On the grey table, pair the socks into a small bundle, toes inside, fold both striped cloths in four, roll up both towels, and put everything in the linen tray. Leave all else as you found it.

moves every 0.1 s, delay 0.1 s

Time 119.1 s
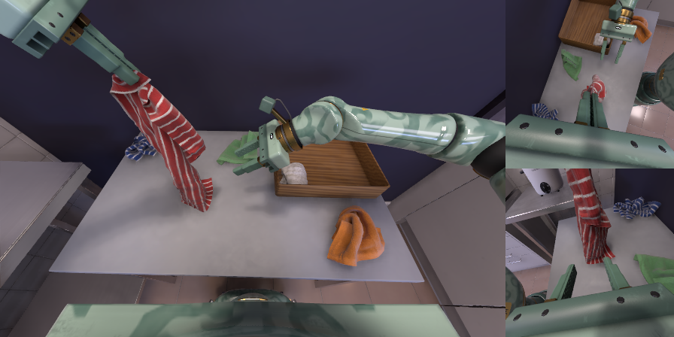C551 R492582323418558501501500600051e605549298 L455532326541588523507521403002e380522280 E500552

R500499499500506501500e502493499 L501498500500489500500
R499498498501507501500 L501498501500486500500
R499497498501508501500 L502497501500486500500
R499498498501508501500 L502497502501486500500
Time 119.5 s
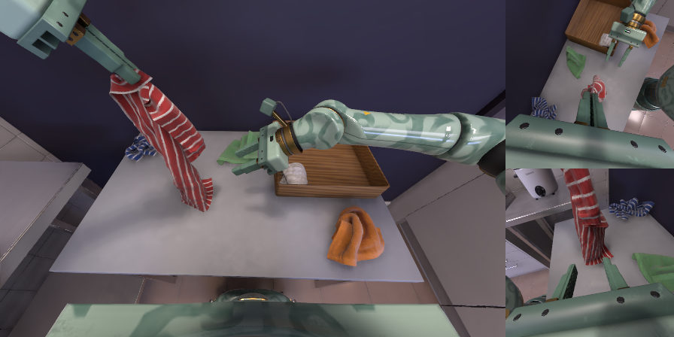C551 R492582323418557507508500600048e606547297 L455532327538588528520522405002e380520279 E500552

R499497498501508501497 L502497502501486500500
R498497498500507501500 L502497502500486500500
R498497498500507501500 L501497502500485500500
R498497497500507501500 L502497502500485500500
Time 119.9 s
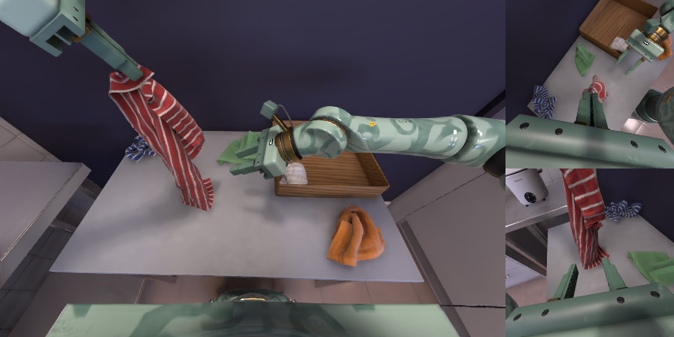C551 R491581322419556517520499598045e607547297 L456531328531588536540522411002e382517279 E500552

R498496497501508501497 L502496502500486500500
R498496497501508501500 L502496502500486500500
R498497498501508502500e498506500 L502496502500486501500
R498497498500507501500 L502496503500486501500
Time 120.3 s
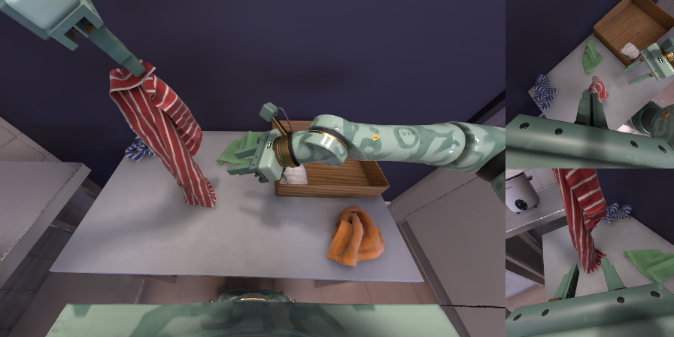C551 R490580321420554526531499595042e606550297 L456530329523588541558522421002e384513280 E500552

R498497497500507501497 L502496503500485500500
R498496497501508501500 L502497502501485500500
R497496497501508501500 L502496502501486500500
R498496498501507501500 L502496502500486500500
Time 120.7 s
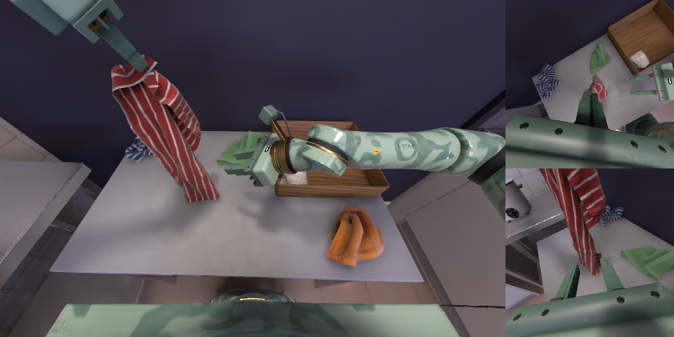C551 R490579321423552536541499591039e604553297 L457529330513588545573522435002e387507281 E500552

R498497498501507501497 L502496503500486500500
R498497498500507501500 L502496503500486500500
R498497498500505501500e494510501 L502497502500486500500
L502497502500485500500
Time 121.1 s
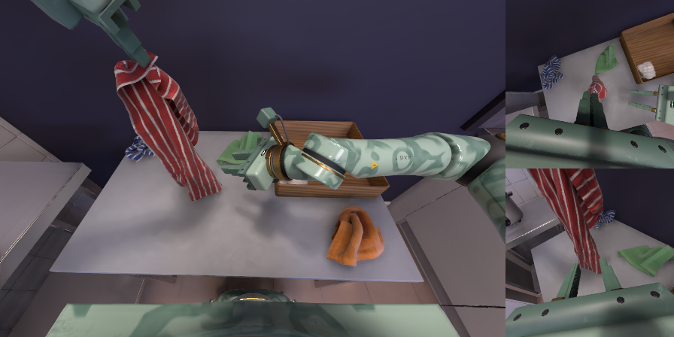C551 R489578320426551544550499586036e601555299 L458527332504588547585522452002e392501281 E500552

R500499499500501500500 L502497502500486500500
L502497501501492500500
hold
R500500499
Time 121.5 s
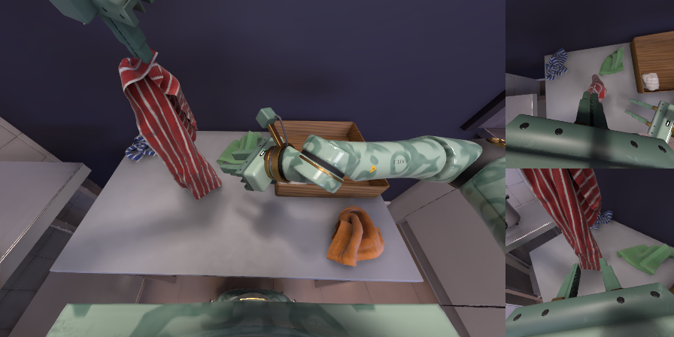C551 R488577320427551546553499585036e600557299 L459526332495588547592522468002e396496282 E500552

L499500499500500500500
hold
hold
hold
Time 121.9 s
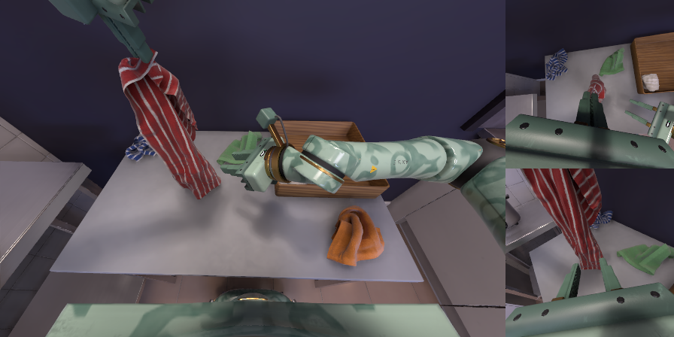C551 R489577320427551546553499585036e601557299 L459527332495588547592522468002e396496281 E500552

hold
hold
hold
hold
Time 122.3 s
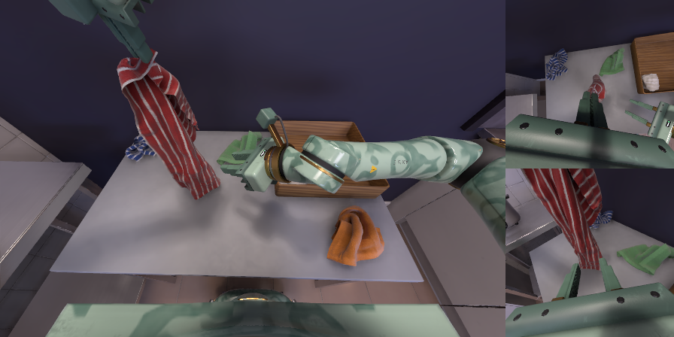C551 R489577320427551546553499585036e601557299 L459527332495588547592522468002e396496281 E500552

hold
hold
hold
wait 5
R494497506500501500500
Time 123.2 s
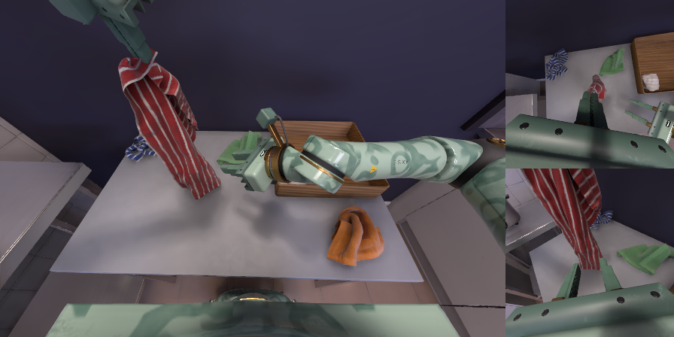C551 R489577320427551546553499585036e601557299 L459527332495588547592522468002e396496281 E500552

R488493513500502499497
R483491520499503498500 L500499500
R481489523499503499500
R479488524499503499500
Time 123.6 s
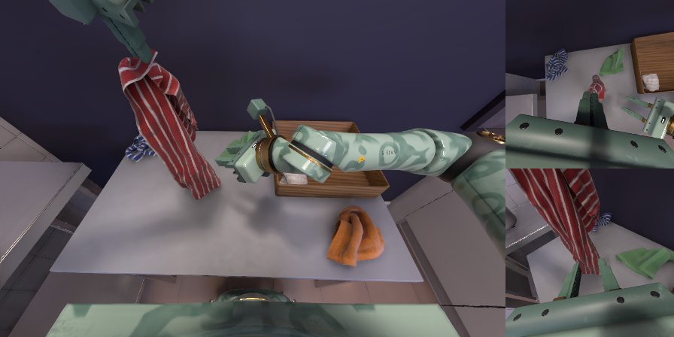C551 R484575325429552547555499584033e595555302 L459526332495588547592522468002e396496282 E500552

R478487525499503499500
R479488525499503499500
R480489523500503499497
R483490520500503499500
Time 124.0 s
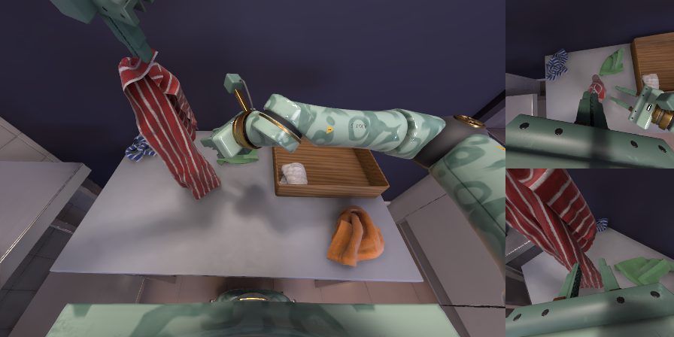C551 R475570335431554549558500581033e585551307 L459526332495588547592522468002e396496282 E500552

R486491516499503499500
R492494509
hold
hold
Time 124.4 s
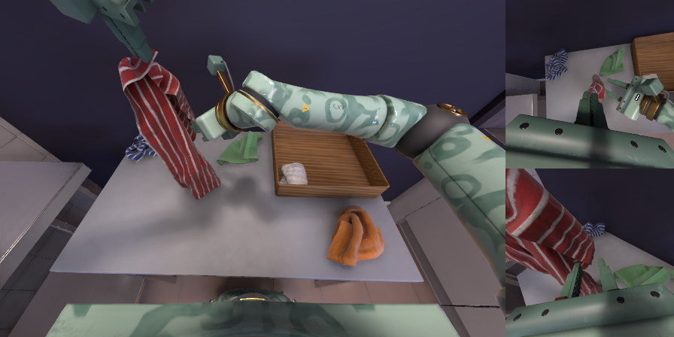C551 R469567342434556550561500579030e577548309 L459526332495588547592522468002e396496281 E500552

hold
hold
hold
hold
R500500499500500500503
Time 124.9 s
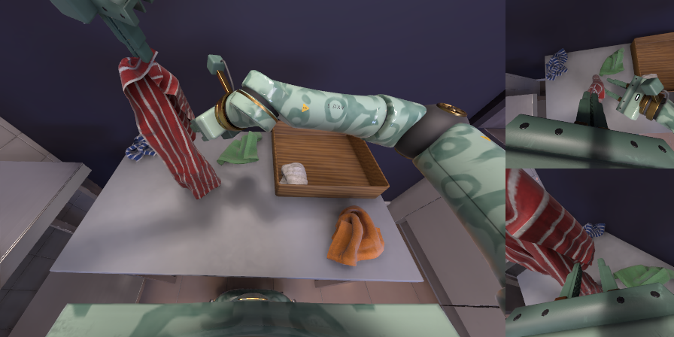C551 R469567342434555551561500579030e577548309 L459526332496588547592522468002e396496282 E500552

R497502499
R494504499
R493506500
R493506500
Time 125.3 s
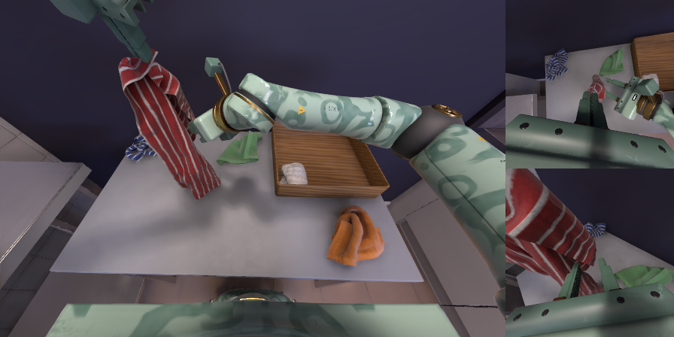C551 R468568342434556551561500579033e576549309 L459526332495588547592522468002e396496282 E500552

R493505502
R493505504
R494505505e493499501
R495504505500500500497
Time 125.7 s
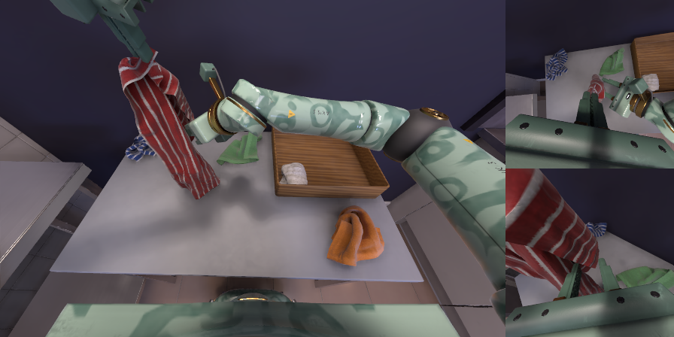C551 R465571344434556551561500579033e573550310 L459526332495588547592522468002e396496282 E500552

R495503505
R496503504
hold
hold
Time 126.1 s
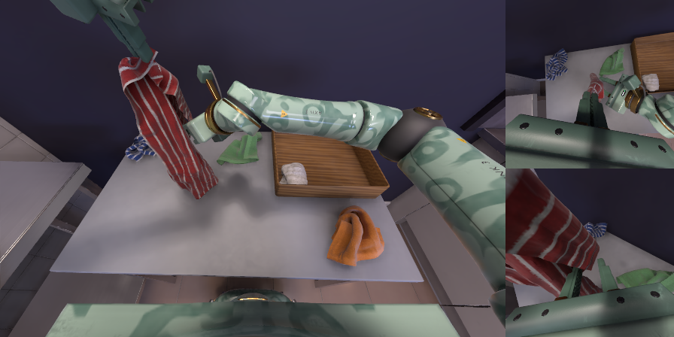C551 R463572346434556551561500579030e571550310 L459526332495588547592522468002e396496281 E500552

hold
R500500500501500500503
hold
hold
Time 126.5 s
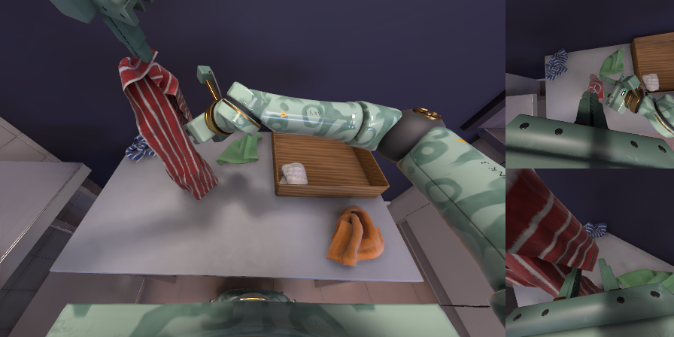C551 R463572346434555551561500579033e571551310 L459526332495588547592522468002e396496282 E500552

R500499499500500500497
hold
hold
hold
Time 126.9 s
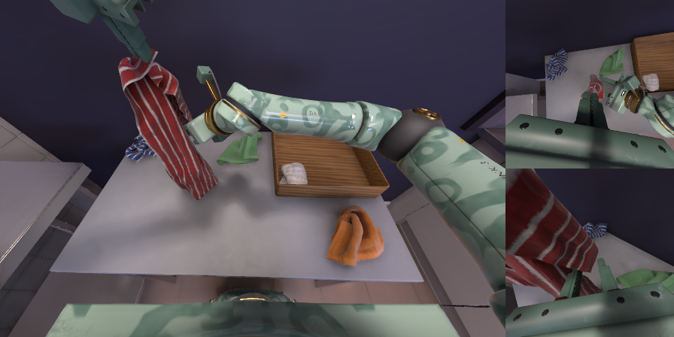C551 R463572346434555551561500579030e571551310 L459526332495588547592522468002e396496282 E500552

R501499500500500500492
R501499501500500500490
R501499501500500500490
R501500501
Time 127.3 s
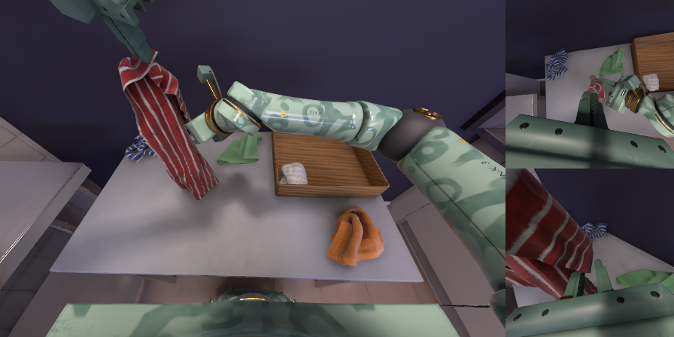C551 R463572346434555551561500579011e571551310 L459526332496588547592522468002e396496282 E500552

R501500500500501500497
hold
R500499499500500500503
R500499500500500500495
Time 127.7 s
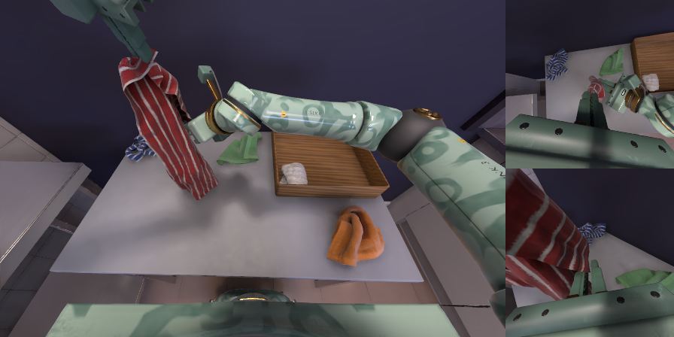C551 R463572346434555551562500579007e571551310 L459526332495588547592522468002e396496282 E500552

R500499500500500500490
R501500500
hold
hold
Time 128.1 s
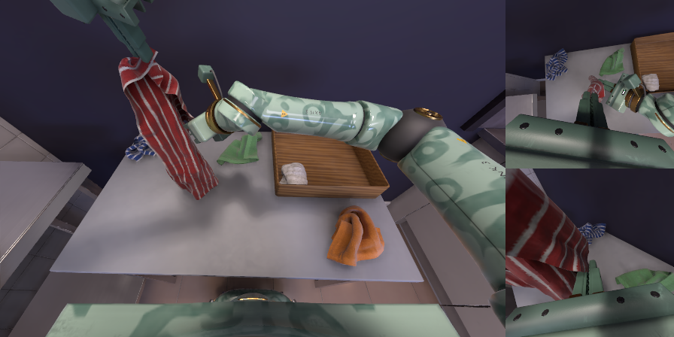C551 R464572347434555551561500579002e571551310 L459526332496588547592522468002e396496282 E500552

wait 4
R500498499500499499500
R503495498499497497500 L497500498500504501500
R507492496499495496500 L493500498500509501500
R510489495499495495500 L490499497500512500500
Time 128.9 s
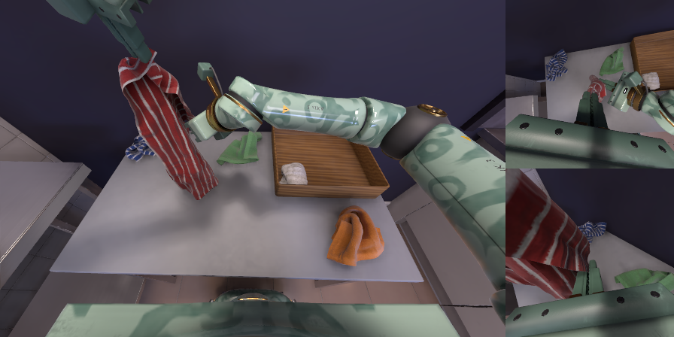C551 R464571346435558549559499581002e571549310 L458526332497588547590523464002e395497281 E500552

R512488494498494494500 L490499497499512500500
R513487493498494494500 L489499496499512501500
R514487493498494495500 L488500496500512501500
R513486493498494495500 L488500496500511501500
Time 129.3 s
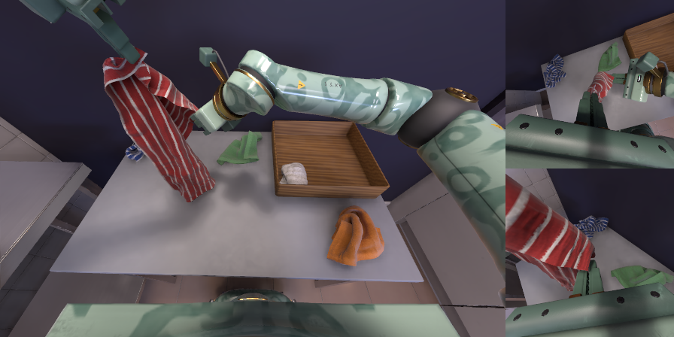C551 R469566344435564542552496585002e575542310 L453526331505588546582523448002e389502279 E500552

R513485493498494494500 L488500496500511501500
R513485493498494494500 L488499497500512501500
R511484492498493494500 L488499496500512501500
R509484492498494494500 L488499496500512501500
